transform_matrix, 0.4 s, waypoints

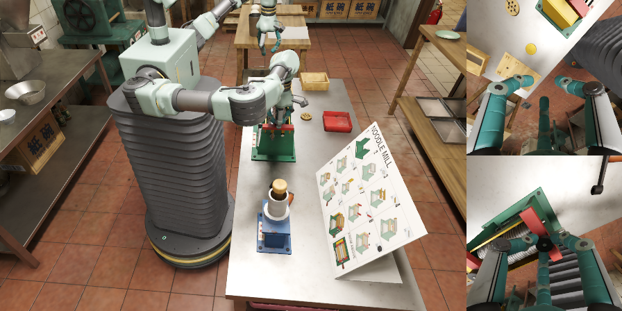R 463 -8 179, 0 0 -100, -77 -64 1, 22, tips 0 -19 145, 17 9 146, -17 8 146. L 352 321 312, 0 0 -100, -22 -98 0, 40, tips 0 28 146, 24 -14 147, -24 -14 147. Base. Camera 537 -905 853, -20 70 -69, 97 25 -3
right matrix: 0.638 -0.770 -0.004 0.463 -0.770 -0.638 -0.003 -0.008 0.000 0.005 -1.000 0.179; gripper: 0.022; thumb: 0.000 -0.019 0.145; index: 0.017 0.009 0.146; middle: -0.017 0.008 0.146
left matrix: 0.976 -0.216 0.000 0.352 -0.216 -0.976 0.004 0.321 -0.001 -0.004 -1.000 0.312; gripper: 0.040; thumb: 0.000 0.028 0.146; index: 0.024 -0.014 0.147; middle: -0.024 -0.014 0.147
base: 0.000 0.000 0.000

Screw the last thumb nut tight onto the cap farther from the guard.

right matrix: -0.470 -0.883 -0.002 0.462 -0.883 0.470 -0.003 -0.008 0.004 0.000 -1.000 0.181; gripper: 0.007; thumb: 0.000 -0.002 0.136; index: -0.008 -0.004 0.130; middle: 0.007 -0.005 0.130
left matrix: 0.976 -0.216 0.001 0.352 -0.216 -0.976 0.005 0.321 -0.001 -0.005 -1.000 0.312; index: 0.024 -0.014 0.146; middle: -0.024 -0.014 0.146
